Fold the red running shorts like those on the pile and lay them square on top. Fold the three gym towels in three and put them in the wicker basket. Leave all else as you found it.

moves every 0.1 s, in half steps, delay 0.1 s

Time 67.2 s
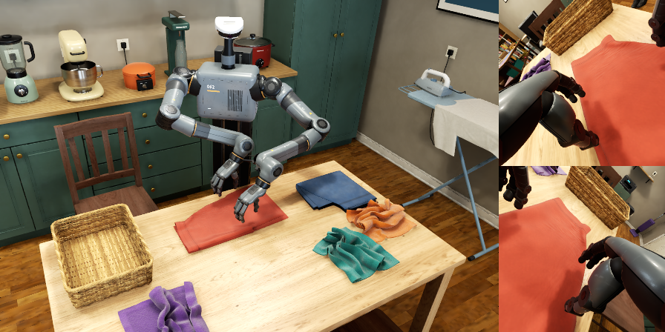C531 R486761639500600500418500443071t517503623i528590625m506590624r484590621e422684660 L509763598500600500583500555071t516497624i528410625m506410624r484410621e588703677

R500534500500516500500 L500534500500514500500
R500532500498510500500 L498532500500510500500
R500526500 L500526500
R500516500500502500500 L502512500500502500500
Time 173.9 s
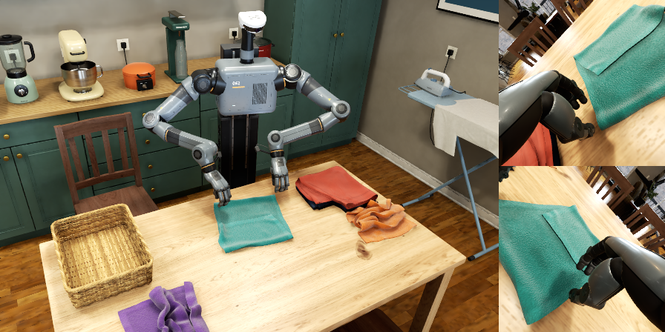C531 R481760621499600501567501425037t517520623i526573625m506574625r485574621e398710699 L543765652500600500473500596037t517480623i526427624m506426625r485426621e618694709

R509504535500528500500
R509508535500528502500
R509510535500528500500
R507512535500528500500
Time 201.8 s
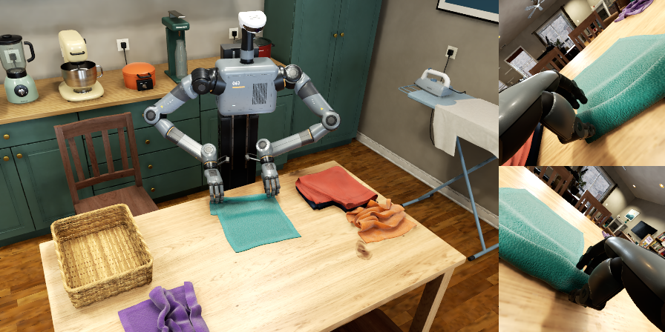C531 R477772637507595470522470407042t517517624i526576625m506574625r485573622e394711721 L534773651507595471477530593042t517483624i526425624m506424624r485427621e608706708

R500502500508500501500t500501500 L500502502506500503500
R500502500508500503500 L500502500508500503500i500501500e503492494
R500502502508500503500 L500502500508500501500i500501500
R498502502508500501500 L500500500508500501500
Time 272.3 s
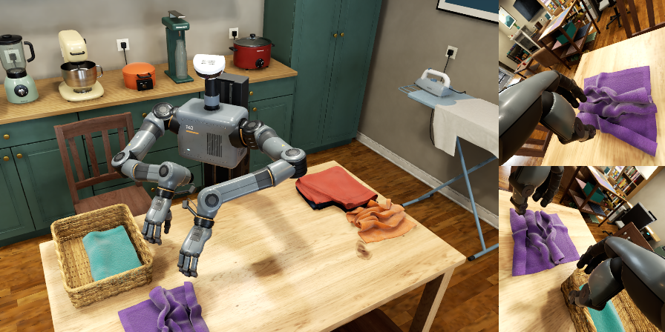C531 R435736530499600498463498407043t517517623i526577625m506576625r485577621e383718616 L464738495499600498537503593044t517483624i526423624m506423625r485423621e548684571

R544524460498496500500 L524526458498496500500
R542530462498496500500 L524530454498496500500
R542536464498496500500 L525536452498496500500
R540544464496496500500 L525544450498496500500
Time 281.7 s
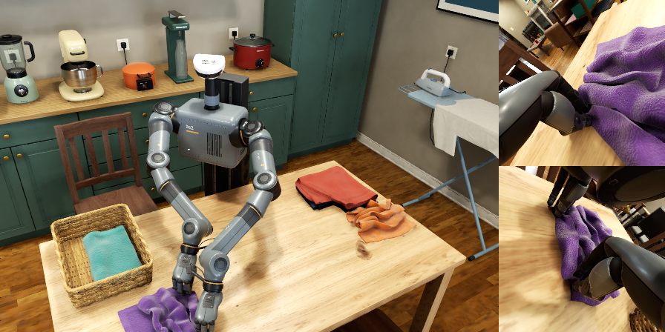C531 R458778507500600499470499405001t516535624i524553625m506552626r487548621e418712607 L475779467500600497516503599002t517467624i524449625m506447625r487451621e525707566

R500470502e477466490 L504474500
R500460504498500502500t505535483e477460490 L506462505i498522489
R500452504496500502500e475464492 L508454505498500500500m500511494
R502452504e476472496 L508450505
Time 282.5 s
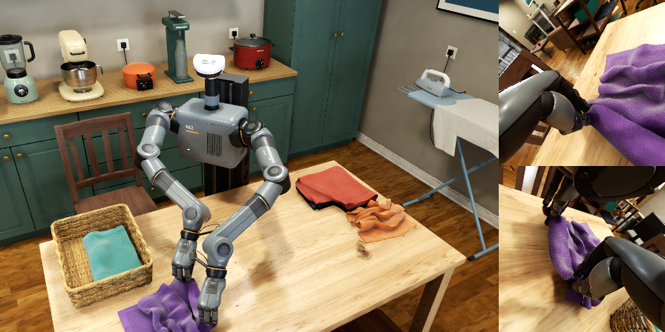C531 R458763509499600495470495405001t516535624i524553625m506552626r487548621e408700604 L478764468500600496517504599001t517465624i524448625m506447625r487451621e534698566

R497454510498500502500 L513454513
R497460508 L513460513498500500500
R497468508 L511466509
R499476506 L507476507
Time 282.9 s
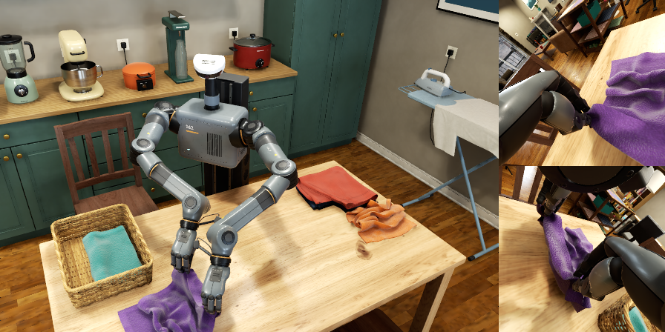C531 R458753510498600494470493405001t516535624i524553625m506552626r487548621e404695604 L480754470499600494517506598001t517465624i524448625m506447625r487451621e541694568

R500484504 L508484505500502500500
R500492502 L504492504
hold
L500500500
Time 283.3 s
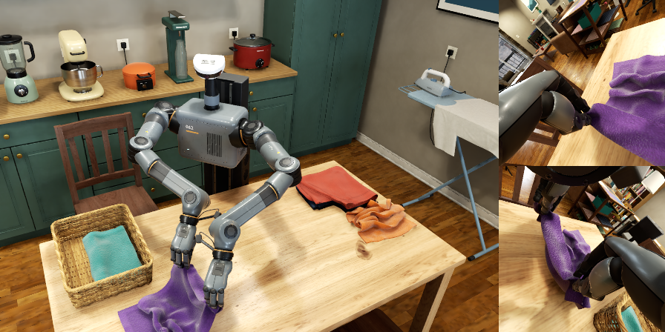C531 R458749511498600494470494405001t516535624i524553625m506552626r487548621e403694604 L482750471499600493518507598001t517465624i524448625m506447625r487451621e543692569

hold
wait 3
R500490502498498500500 L504490504
R502478504 L507478509498500500500
R503462508498498500500 L513462513
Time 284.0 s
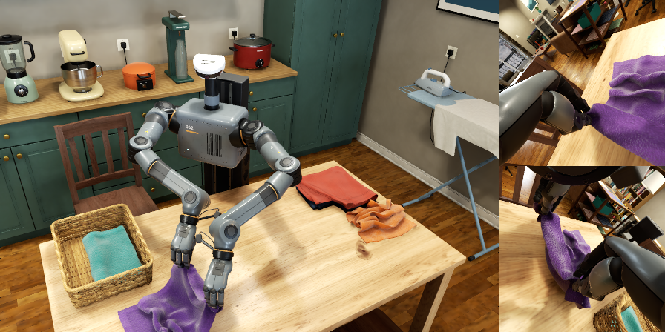C531 R458749511498600494471493405001t516535624i524553625m506552626r487548621e403693604 L482750472499600494518507598001t517465624i524448625m506447625r487451621e544692569

R505452511496496502500 L516452518496500502500
R505440511496494502500e484466502 L520440520496500502500e534466519
R505430511496494502500e484460504 L522430520496500502500
R505426511496494502500e486464505 L522424520496500500500
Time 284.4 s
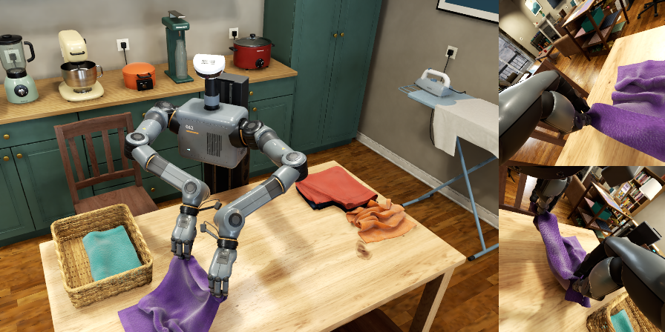C531 R459739513498600491473490404001t516535624i524554625m506552626r487548621e400688605 L485740475498600491518509598001t517465624i524448625m506447625r487451621e550687572

R503426510496494502500e487466505 L522424522496500500500
R501424506496494502500e487464507 L520424520496500502500
R502424504496494502500e491464507 L518424518494500501500
R500422500494494501500 L519424516494498501500
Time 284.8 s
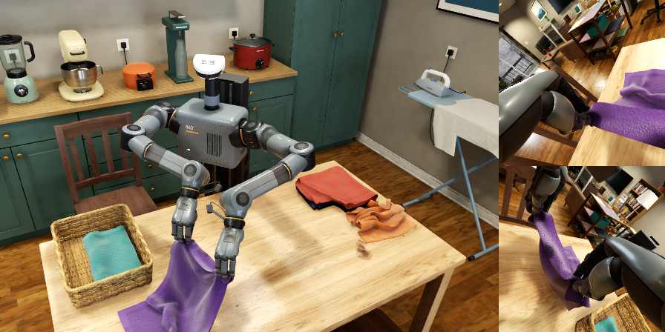C531 R459723515497599487478487403001t517535624i524554625m506552626r487548621e397681606 L490724479498599487518513598001t517465624i524448625m506447625r487451621e556680577

R500424500492492501500 L517422516492498501500r500501500
R498420500492492501500 L517422514492498501500
R496422498492494501500 L515424513492496501500
R496432496492494501500 L513432511494496499500
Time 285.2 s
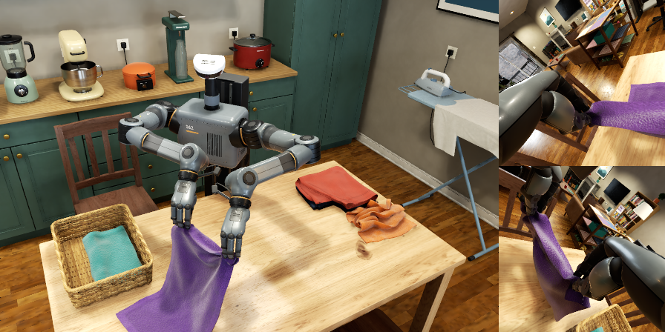C531 R459706514497598482483481403001t517535624i524554625m506552626r487548621e396674607 L494707482497598481516519597001t517464624i524448625m506447625r487452621e561675581

R498444496494494501500 L509444509494498499500
R498458496496496500500e499478506 L506458505
R498470498498498500500 L504470504498500502500
R498484500498498500500 L502484502
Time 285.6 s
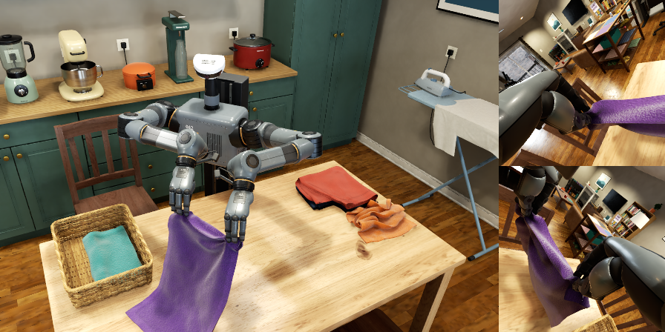C531 R459694513497597477487477404001t517536624i524554625m506552626r487548621e395669608 L496695483497597477515523596000t517464624i524448625m506447625r487452621e562672584

hold
hold
L500500500
hold
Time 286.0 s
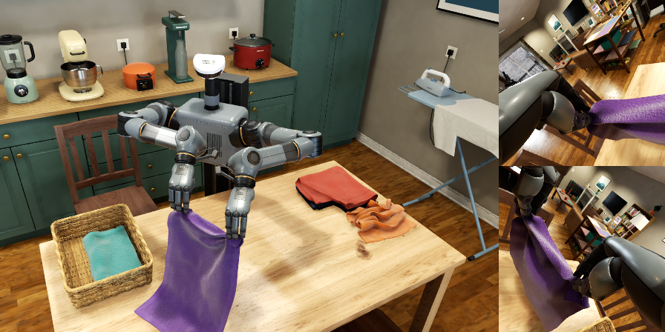C531 R459692513497597476488476404001t517536624i524554625m506552626r487548621e395668608 L496693484496597477514524596000t517464624i524448625m506447625r487452621e562671584

R500498500
hold
L502498500
hold
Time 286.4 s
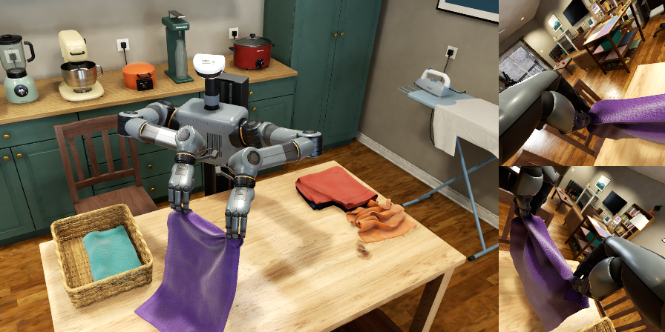C531 R459692513497597476488476404001t517536624i524554625m506552626r487548621e395668608 L496693484496597477514524596000t517464624i524448625m506447625r487452621e562671584

hold
hold
hold
hold
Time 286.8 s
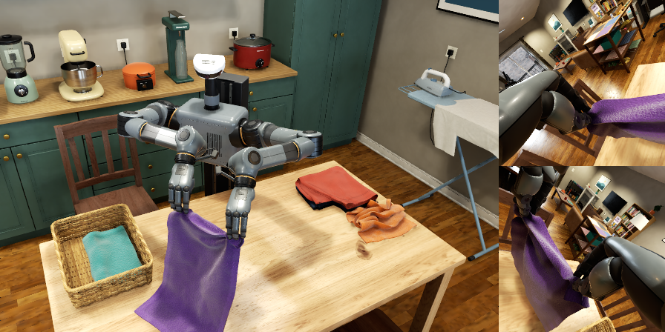C531 R459692513497597476488476404001t517536624i524554625m506552626r487548621e395668608 L496693484496597477514524596000t517464624i524448625m506447625r487452621e563671584

R500498502 L500496502
R500488502e500488500 L500488502e500484502
R498474500e500474500 L500474500e500470500
R498460500e500460500 L500460500e500460500
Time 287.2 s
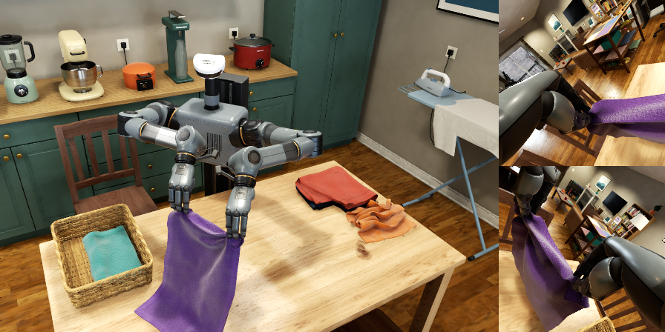C531 R459691513497597476488476404001t517536624i524554625m506552626r487548621e395667608 L496692484496597477514524596000t517464624i524448625m506447625r487452621e563670584

R500452502e502454500 L500452502e498456500
R500448502e502456500 L500448502e498458500
R500450502e502458500 L500450500e498460498
R500456502e502458500 L500456500e498458500
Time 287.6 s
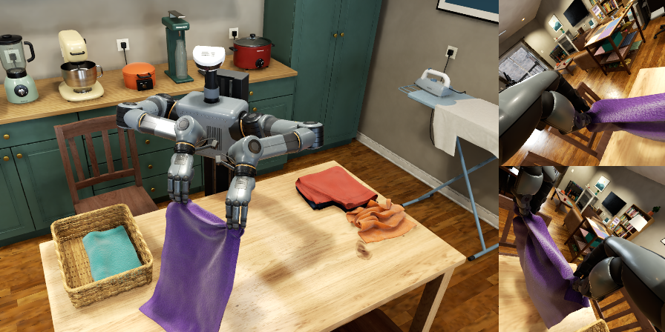C531 R458681513497597476488476404001t517536624i524554625m506552626r487548621e396658609 L496682484496597477514524596000t517464624i524448625m506447625r487452621e562661584

R500464500e500464500 L500464500e500464500
R500464500e500464500 L500464502e500464500
R500464500e500464500 L500466500e500464500
R500466502e500464500 L500464500e500464500
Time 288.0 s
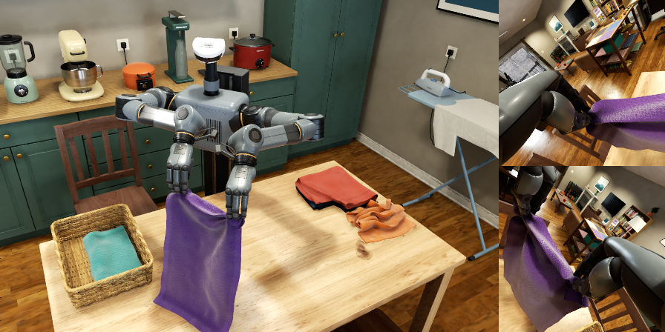C531 R459672513497597476488476404001t517536624i524554625m506552625r487548621e396650609 L496674484496597477514523596000t517464624i524448625m506447625r487452621e562653584

R500464502e500464500 L500464502e500466500
R500466502e500466500 L500466502e502466500
R500464500e500466498 L500466500e500464500
R500462500e500462500 L500462500e500462500
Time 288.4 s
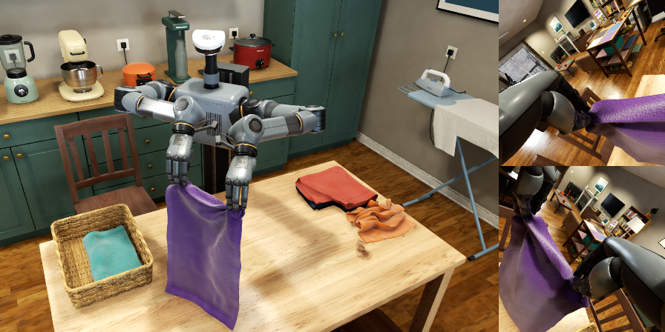C531 R459665513497597476488476404001t517536624i524554625m506552625r487548621e396642609 L496666484496597477514524596000t517464624i524448625m506447625r487452621e562645584

R500462500e500462500 L500462500e500462500
R500470502e498466500 L500468502e502464500
R500482502e496474500 L500480502e502472500
hold
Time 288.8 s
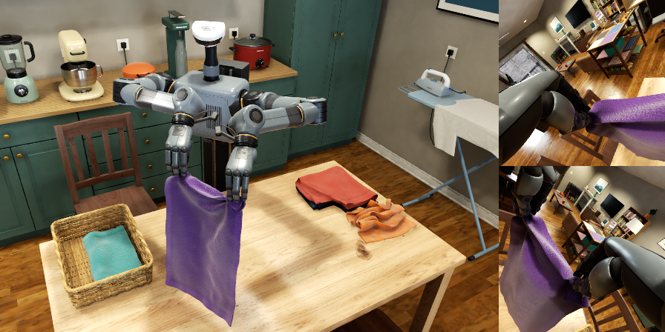C531 R459657513497597476488476404001t517536624i524554625m506552625r487548621e396635608 L496659484496597477514524596000t517464624i524448625m506447625r487452621e562637584

hold
hold
hold
hold
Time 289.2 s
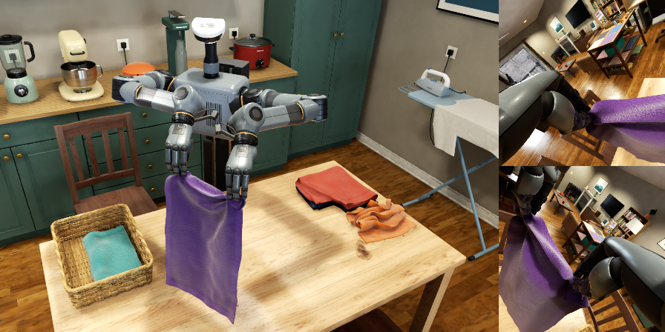C531 R459657513497597476488476404001t517536624i524554625m506552625r487548621e395633608 L496658484496597477514524596000t517464624i524448625m506447625r487452621e563636584

hold
hold
R498498500 L498500500
R494498501500502500500 L494500499 B500500501
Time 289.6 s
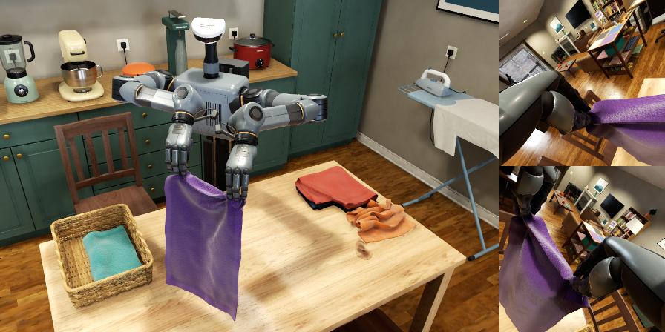C531 R459657513497597476488476404001t517536624i524554625m506552625r487548621e395633608 L496658484496597477514524596000t517464624i524448625m506447625r487452621e562636584

B500500504
R494500501 L494498499 B500500507
R494498501 L492498499 B500500509
R490498501500502500500 L488498499498502500500 B500500511
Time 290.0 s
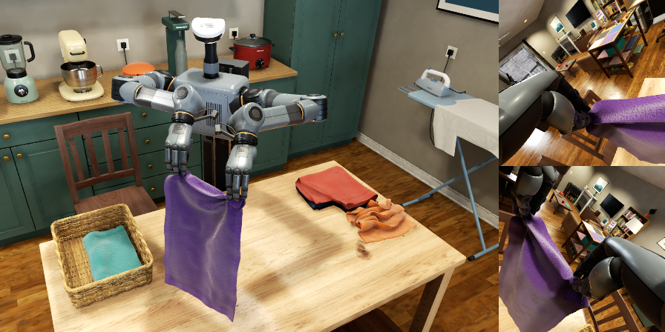C531 R459657513497597476488476404001t517536624i524554625m506552625r487548621e395633608 L497658484497597477514524596000t517464624i524448625m506447625r487452621e563636584

R484500502 L482498498498504500500 B500500513
R478500502500504500500 L474500498500504500500 B500500515
R474498504500506502500 L468498497500504500500 B500500516
R468498503500506502500 L462498496500506500500 B500500518
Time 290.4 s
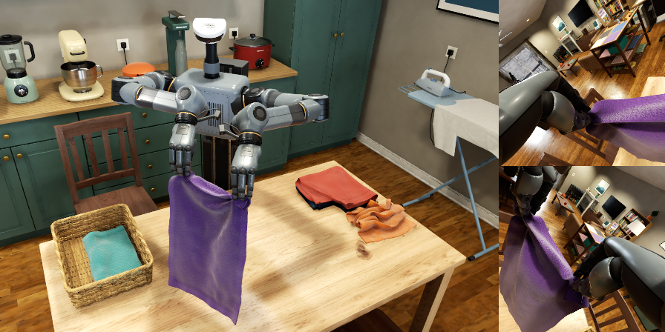C531 R462657513498597476489476403000t517536624i524554625m506551625r487548621e396633606 L500658484497597476512524596000t517464624i524448625m506447625r487452621e564636586

R463500505500506500500 L458498496500506500500 B500500520
R461500504500506500500 L454498494500508500500 B500500521
R457498504500506500500 L450498493500508500500 B500500522
R453498504500508500500 L446500493498508500500 B500500523
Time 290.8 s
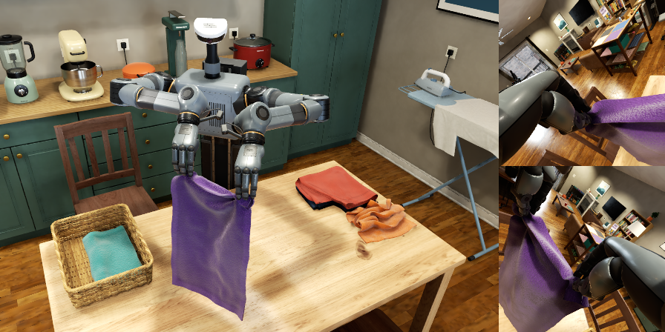C531 R464657513497597476490476403000t517536624i524554625m506551625r487548621e395634603 L502658484497597476511524596000t517464624i524448625m506447625r487452621e565637587

R451500504502510500500e469496511 L442500493498508500500e470498477 B500500523
R449500505502510500500e469494513 L440500492500508500500e468496477 B500500524
R447498505500508500500 L438498492500510500500 B500500524
R447500505500508500500 L438500494500510500500 B500500524
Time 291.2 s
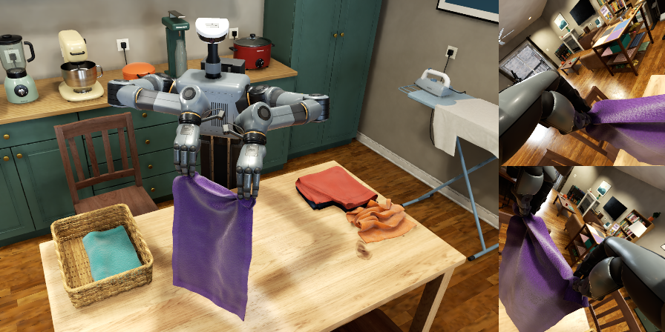C531 R465657513498597476491476403000t517536624i524554625m506551625r487548621e393633599 L503658484498597476510524597000t516464624i524448625m506447625r487452621e565637588

R447500503500510500500 L438498492498510500500 B500500524
R447500503500510500500 L436498492498510500500 B500500524
R447498505500508500500 L438498492500508500500 B500500523
R447498505502508502500 L438500492500508500500 B500500522
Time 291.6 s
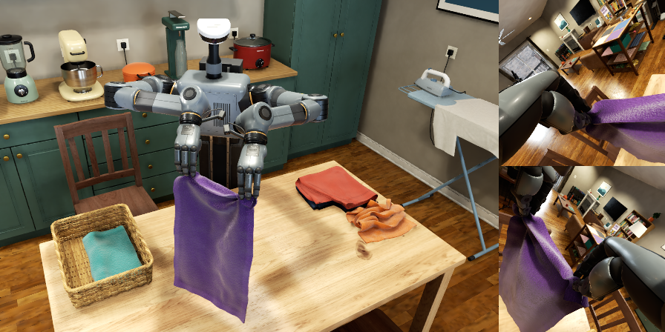C531 R465657512498597476491476403000t517536624i524554625m506551625r487548621e392635596 L504658485498597476511524596000t516464624i524448625m506447625r487452621e564638589

R445498505502510502500e468494515 L438500492500510500500 B500500521
R449500503500510500500e468494515 L440498492500510500500 B500500520
R453500504500508500500 L444498493500508500500 B500500518
R455500504500508500500 L448500493498508500500 B500500517
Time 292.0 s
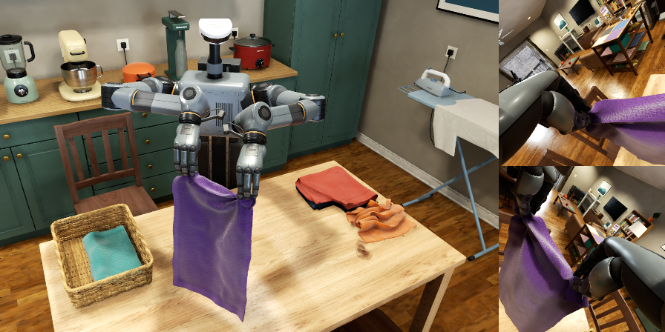C531 R464657513498597476491476403000t517536624i524554625m506551625r487548621e390634594 L503658485498597476511524597000t516464624i524448625m506447625r487452621e562638590

R457498504500508500500 L452500494498506500500 B500500515
R462500502500506500500 L454498494500506502500e473494487 B500500513
R466500503500506500500 L460498494500506502500 B500500511
R470498503 L464498497500506500500 B500500509
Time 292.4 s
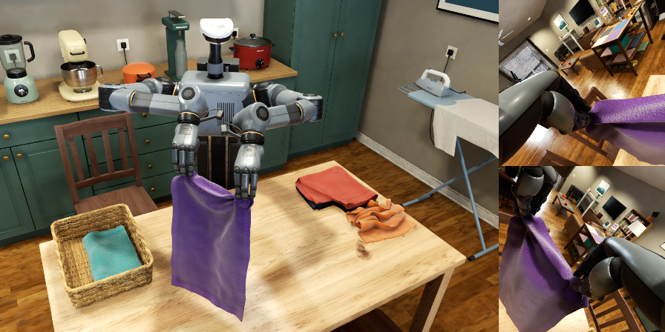C531 R463657513498597476490476403000t517536624i524554625m506551625r487548621e388635592 L501658484497597476511524596000t516464624i524448625m506447625r487452621e559638590

R474498504502504500500 L470500497 B500500507
R480500502502504500500 L476500498498504500500 B500500505
R484500502 L480500498
R488498503500502502500 L486500499500502500500
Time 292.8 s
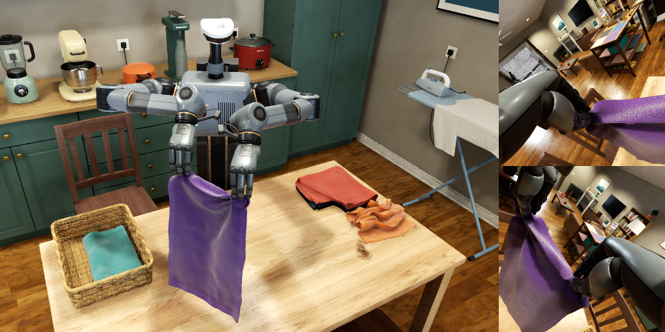C531 R461657513497597477489477403000t517535624i524554625m506551625r487548621e386635592 L499658484497597476513524596000t516464624i524448625m506447625r487452621e557638590

R490498501 L488498499500502500500
R492498501500502500500 L490498499500502500500
hold
hold
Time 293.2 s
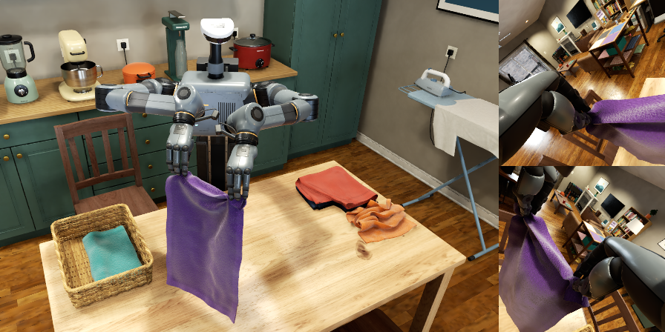C531 R459657513497597477488476404000t517535624i524553625m506551625r487548621e385635593 L497658484497597476514524596000t517464624i524448625m506447625r487452621e555638589

hold
hold
hold
hold
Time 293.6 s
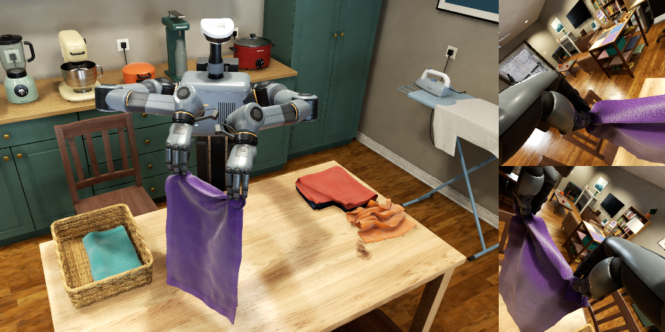C531 R459657513497597477487476404000t517535624i524553625m506551625r487548621e385635593 L496658484497597476514524596000t517464624i524448625m506447625r487452621e555638589

hold
hold
hold
hold
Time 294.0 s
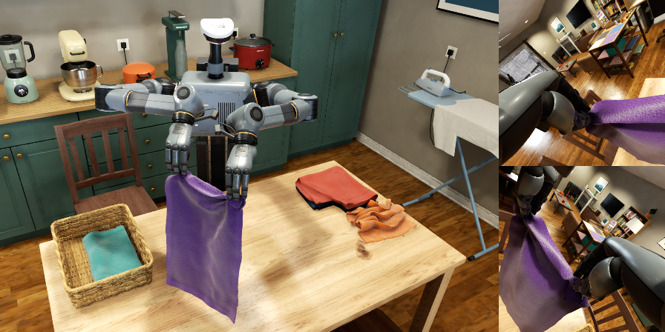C531 R459657513497597477487476404000t517535624i524553625m506551625r487548621e385635593 L496658484497597476514524596000t517464624i524448625m506447625r487452621e555638589

hold
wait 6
R499500494500498500500 L502500502500498500500
R497500486500494500500 L504500502500496500500
R494502475500490500500 L504502500500494500500
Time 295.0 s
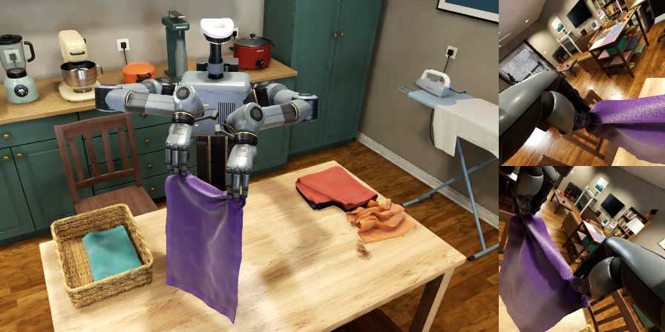C531 R459657513497597477488476404000t517535624i524553625m506551625r487548621e385635593 L496658484497597476513524596000t517464624i524448625m506447625r487452621e555638589

R491502467500488500500 L504502500500490500500
R490502457500486500500 L504504502500488500500
R491502451498484500500 L506504503500486500500
R491504449498482500500 L508504503500484500500
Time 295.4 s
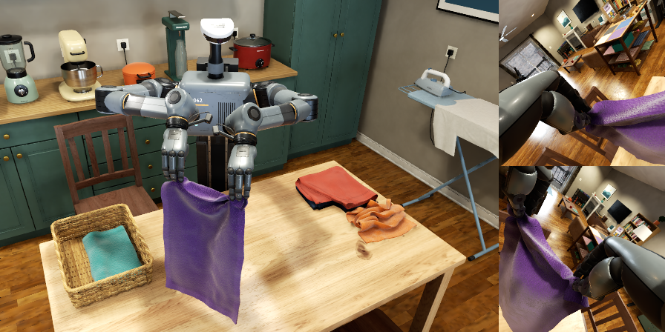C531 R457657504499597477498477403000t517535624i524553625m506551625r487548621e385637592 L498658484499597476506524597000t516464624i524448625m506447625r487452621e555638589

R489504449498482500500 L508502503500484500500
R489502449498482500500 L510502503500486500500
R489502451500482500500 L510504503500486500500
R490502457500484500500e515500493 L510504503500486500500
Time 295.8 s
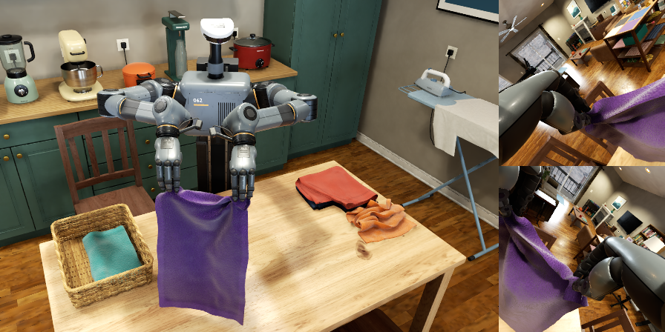C531 R455658493502597476511476403000t517536624i524554625m506551625r487548621e387639590 L500659484501597476495524597000t516464624i524448625m506447625r487452621e555638589

R493502463498486500500 L506504503500488500500
R492500473498490500500 L506502503500492500500
R494500481498494500500 L504500502500494500500
hold
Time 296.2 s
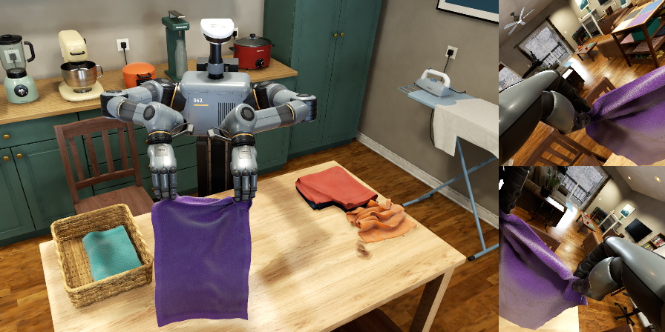C531 R454659485505597477520476405000t517536624i524553625m506551625r487548621e390639589 L501660485503597476487524596000t516464624i524448625m506447625r487452621e554638589

R498500498500500500500
hold
hold
hold
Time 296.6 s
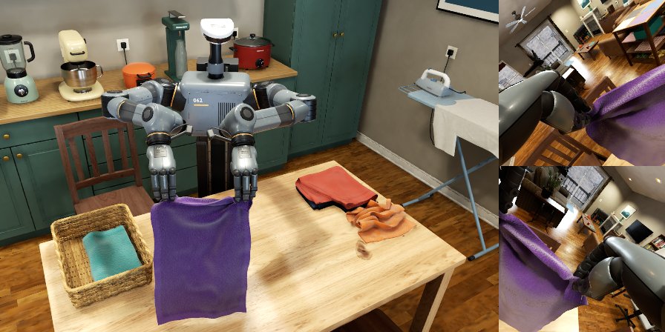C531 R454659485505597476520476405000t517536624i524553625m506551625r487548621e391640588 L501660485503597476486524596000t516464624i524448625m506447625r487452621e554638589

hold
hold
hold
hold
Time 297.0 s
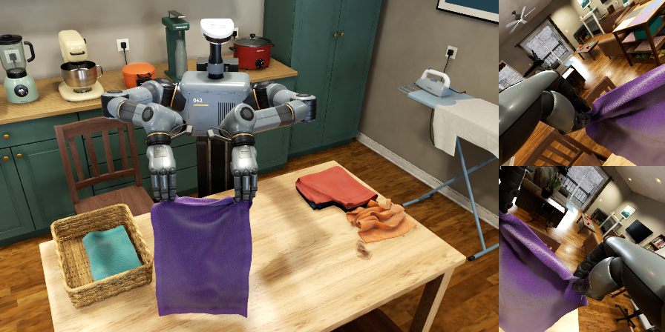C531 R454659485505597476520476405000t517536624i524553625m506551625r487548621e391640588 L501660485503597476486524596000t516464624i524448625m506447625r487452621e554638589

hold
hold
hold
hold
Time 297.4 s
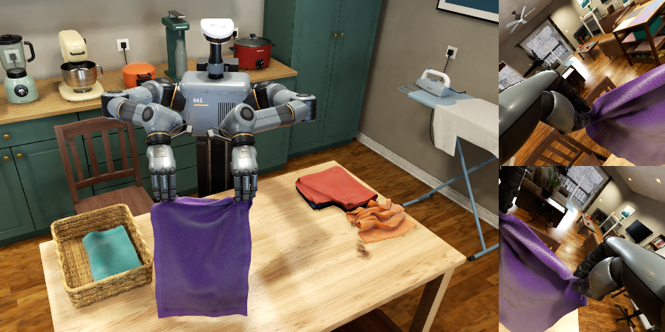C531 R454659485505597476520476405000t517536624i524553625m506551625r487548621e391640588 L501660485503597476486524596000t516464624i524448625m506447625r487452621e554638589

hold
hold
hold
hold
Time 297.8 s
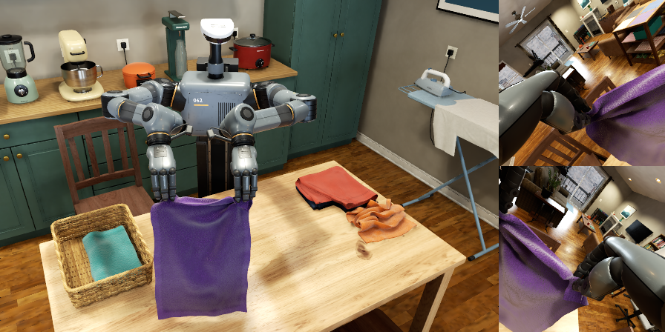C531 R454659485505597476520476405000t517536624i524553625m506551625r487548621e391640588 L501660485503597476486524596000t516464624i524448625m506447625r487452621e554638589

hold
hold
hold
hold
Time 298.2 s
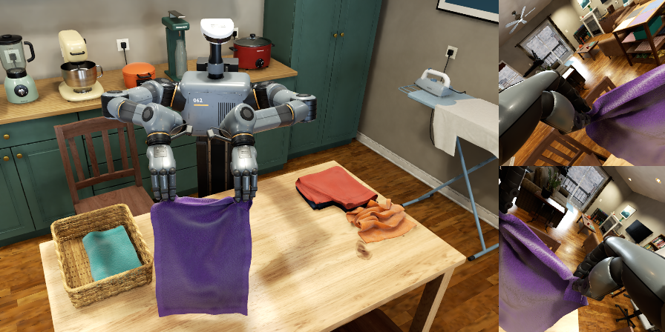C531 R454659485505597476520476405000t517536624i524553625m506551625r487548621e391640588 L501660485503597476486524596000t516464624i524448625m506447625r487452621e554638589

hold
hold
hold
hold
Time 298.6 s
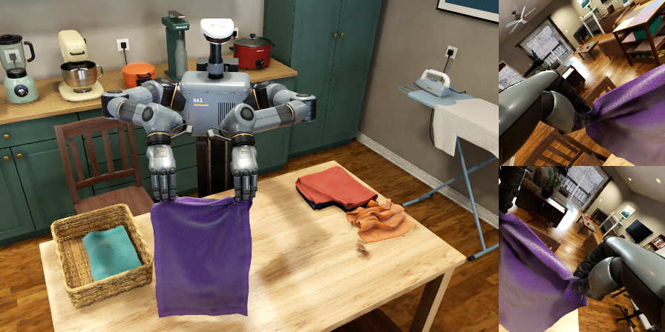C531 R454659485505597476520476405000t517536624i524553625m506551625r487548621e391640588 L501660485503597476486524596000t516464624i524448625m506447625r487452621e554638589

hold
hold
hold
hold
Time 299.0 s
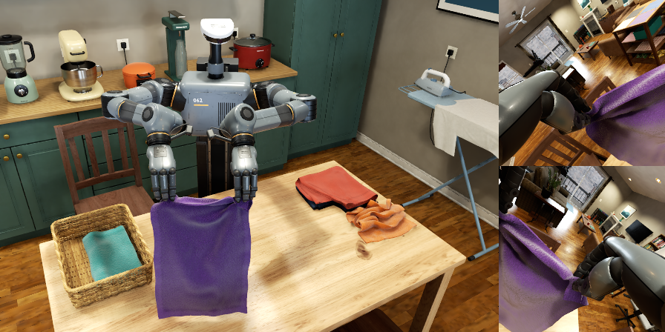C531 R454659485505597476520476405000t517536624i524553625m506551625r487548621e391640588 L501660485503597476486524596000t516464624i524448625m506447625r487452621e554638589

hold
hold
hold
hold
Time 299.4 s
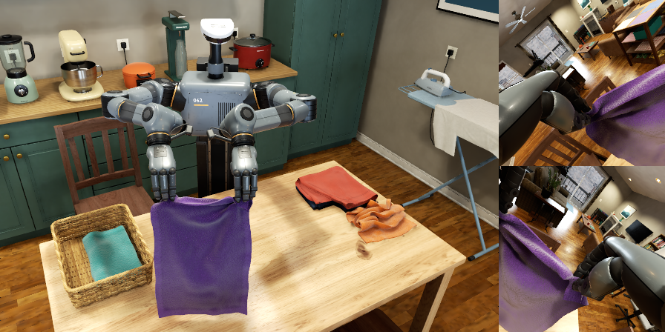C531 R454659485505597476520476405000t517536624i524553625m506551625r487548621e391640588 L501660485503597476486524596000t516464624i524448625m506447625r487452621e554638589

hold
hold
R498500502 L502500502
R497506508 L501506506
R499514514502500500500 L501514514
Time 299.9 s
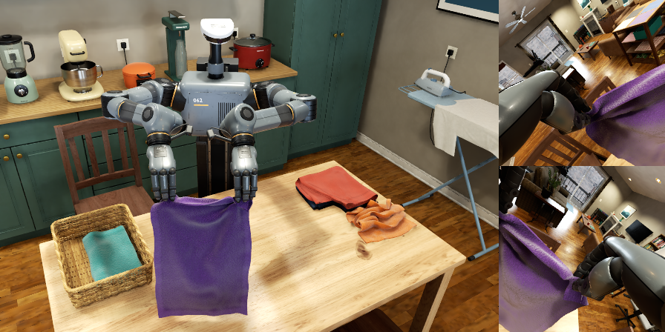C531 R454659485505597476520476405000t517536624i524553625m506551625r487548621e391640589 L501660485503597476486524596000t516464624i524448625m506447625r487452621e554638589

R500522524 L502522524502500500500
R499528532504500500500 L501528532504500500500
R498532544504500502500 L500534544504500500500e533504515
R499536554504500502500 L501536554504500500500e538502520
